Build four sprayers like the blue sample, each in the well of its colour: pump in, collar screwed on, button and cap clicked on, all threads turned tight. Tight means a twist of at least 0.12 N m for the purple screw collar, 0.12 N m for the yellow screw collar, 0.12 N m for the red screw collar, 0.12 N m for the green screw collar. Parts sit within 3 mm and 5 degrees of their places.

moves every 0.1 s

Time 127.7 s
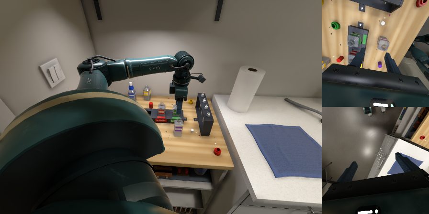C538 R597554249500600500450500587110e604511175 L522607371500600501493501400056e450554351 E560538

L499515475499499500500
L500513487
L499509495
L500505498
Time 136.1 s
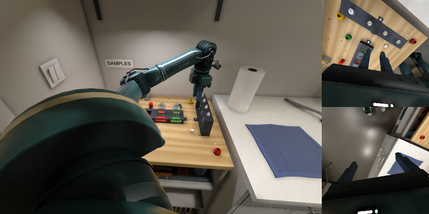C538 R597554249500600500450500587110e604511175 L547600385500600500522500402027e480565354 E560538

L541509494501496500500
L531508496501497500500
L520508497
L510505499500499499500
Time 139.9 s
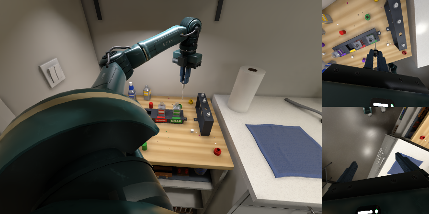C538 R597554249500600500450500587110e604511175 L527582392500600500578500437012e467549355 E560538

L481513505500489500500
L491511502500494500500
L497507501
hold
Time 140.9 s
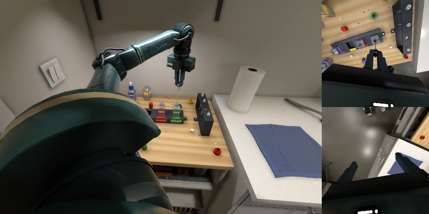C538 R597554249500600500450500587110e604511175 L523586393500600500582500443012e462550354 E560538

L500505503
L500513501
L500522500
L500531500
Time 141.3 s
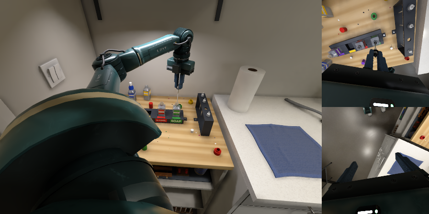C538 R597554249500600500450500587110e604511175 L524590394500600500582500443012e461551354 E560538

L500537501
L500537501
L499532500
L500524500501500500500
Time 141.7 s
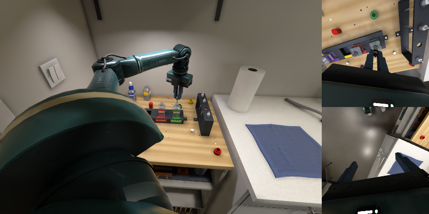C538 R597554249500600500450500587110e604511175 L523605394500600500582500443012e460554353 E560538

L500517500
L500511500
L500506500
hold
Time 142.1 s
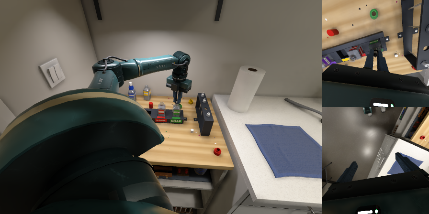C538 R597554249500600500450500587110e604511175 L523612394500600500582500443012e460555353 E560538

L500501500
hold
hold
L500501500500500500513
hold
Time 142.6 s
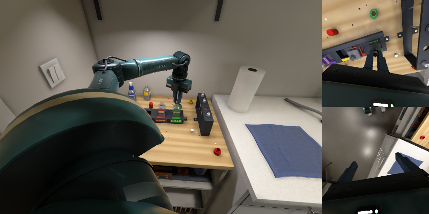C538 R597554249500600500450500587110e604511175 L523612394500600500582500443017e460555353 E560538

hold
hold
L500494500
L500483500
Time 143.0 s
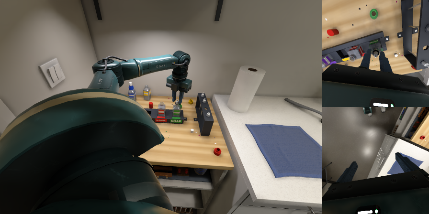C538 R597554249500600500450500587110e604511175 L523611394500600500582500443025e460555353 E560538

L505472501
L513465502
L527468503500500500503
L540480505
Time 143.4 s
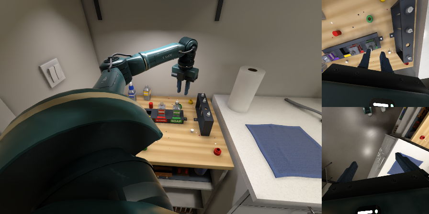C538 R597554249500600500450500587110e604511175 L531598395500600501582500443028e466554355 E560538

L549494506
L552505507
L548511506
L541514506
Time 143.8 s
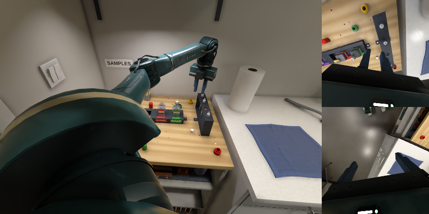C538 R597554249500600500450500587110e604511175 L552600398500600500582500443028e489555355 E560538

L530513505500500500500
L518511503
L509508502
L503504501
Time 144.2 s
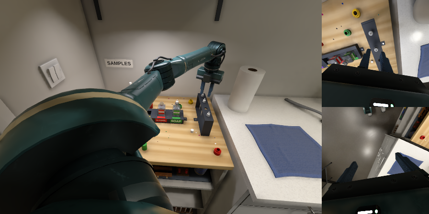C538 R597554249500600500450500587110e604511175 L559604399500600500582500443028e501555352 E560538

hold
hold
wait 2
L500508497
L500516495
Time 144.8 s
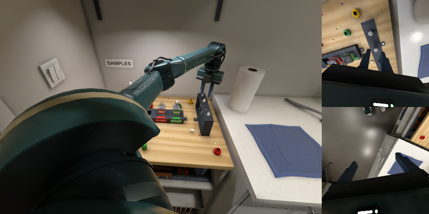C538 R597554249500600500450500587110e604511175 L559605398500600500582500443028e500556352 E560538

L500519497
L500518499
L500514500
L500509500
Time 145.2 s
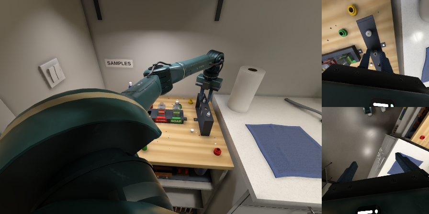C538 R597554249500600500450500587110e604511175 L559612398500600500582500443028e500559352 E560538

L500504500
L500502500
hold
L500500500500500500482
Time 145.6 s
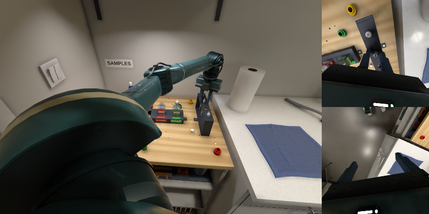C538 R597554249500600500450500587110e604511175 L559614398500600500582500443028e500559352 E560538

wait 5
L500500500500500500497
hold
hold
hold
hold
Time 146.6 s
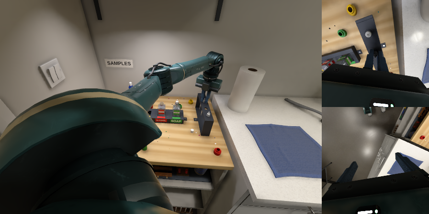C538 R597554249500600500450500587110e604511175 L559613398500600500582500443012e500559352 E560538

L500490500
L500478500
L500466500
L500459500
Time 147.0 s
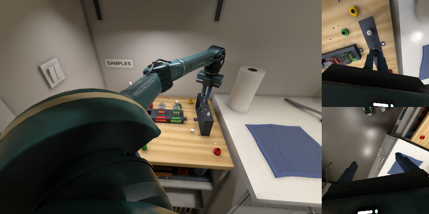C538 R597554249500600500450500587110e604511175 L560605398500600500582500443012e500556352 E560538

L500455500
L498454499
L487458499
L473466499
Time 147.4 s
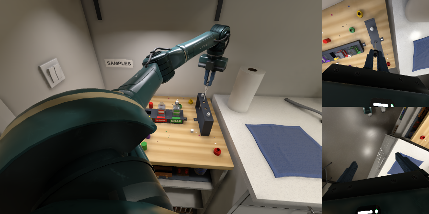C538 R597554249500600500450500587110e604511175 L557586397500600500582500443012e498548353 E560538

L460477499
L454486498
L452493498
L452496498
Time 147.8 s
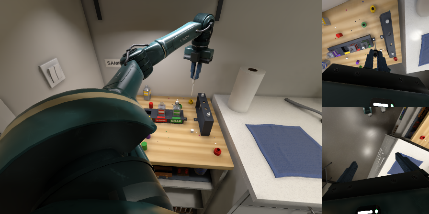C538 R597554249500600500450500587110e604511175 L539579397500600501582500443012e480548356 E560538

L452500498
L452502498
L452505498
L453508498
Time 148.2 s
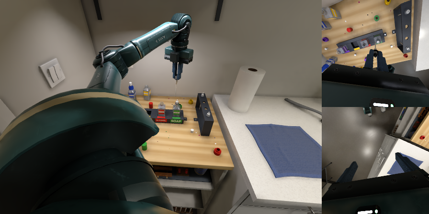C538 R597554249500600500450500587110e604511175 L518580396500600501582500443012e460548354 E560538

L459511499
L468513499
L481514499
L491512500
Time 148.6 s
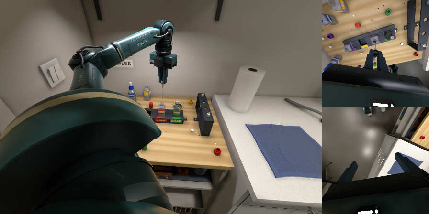C538 R597554249500600500450500587110e604511175 L504585395500600500582500443012e447547350 E560538

L497506500
L499502500
hold
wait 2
L501502500
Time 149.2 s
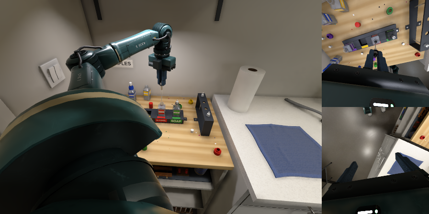C538 R597554249500600500450500587110e604511175 L503587395500600500582500443012e446547349 E560538

L501505500
L501513500
L500521501
L500531501
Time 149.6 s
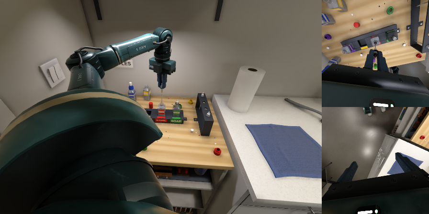C538 R597554249500600500450500587110e604511175 L504592395500600500582500443012e445547349 E560538

L500537500
L500537500
L500533500
L500525500
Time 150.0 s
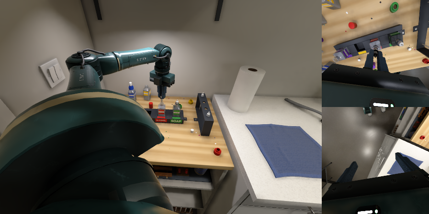C538 R597554249500600500450500587110e604511175 L504607395500600500582500443012e445548349 E560538

L500517500
L500510501
L500506500
L500503500
